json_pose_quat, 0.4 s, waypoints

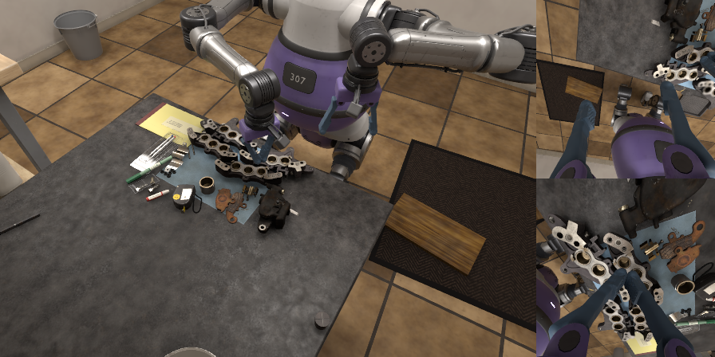R 520 87 83, 0 0 -100, 84 -54 0, 0. L 422 266 199, 0 0 -100, 54 -84 0, 100. Camera 1040 436 740, -55 -34 -76, -54 84 2
{"right": {"position": [0.520, 0.087, 0.083], "rotation": [0.001, 0.878, 0.479, 0.001], "gripper": 0.000}, "left": {"position": [0.422, 0.266, 0.199], "rotation": [0.001, 0.960, 0.279, -0.001], "gripper": 0.100}}

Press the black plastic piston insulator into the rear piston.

{"right": {"position": [0.512, 0.015, 0.108], "rotation": [0.001, 0.878, 0.479, -0.002], "gripper": 0.056}, "left": {"position": [0.423, 0.266, 0.198], "rotation": [0.002, 0.766, 0.642, -0.001]}}
